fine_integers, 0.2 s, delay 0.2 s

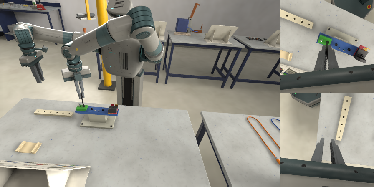R 451 -382 208, 0 0 -100, 97 26 0, 21. L 484 -72 197, 0 0 -100, -71 71 0, 5. Base. Camera 1036 412 724, -78 -20 -59, -30 95 6
45054,-38198,20774,-19139,-24907,-26,2051,48356,-7233,19682,11974,-28997,36,538,0,0,0

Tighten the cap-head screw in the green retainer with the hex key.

45043,-38195,20770,-19139,-24905,-29,2051,48387,-7221,19014,11973,-28999,34,0,3,-11,-4
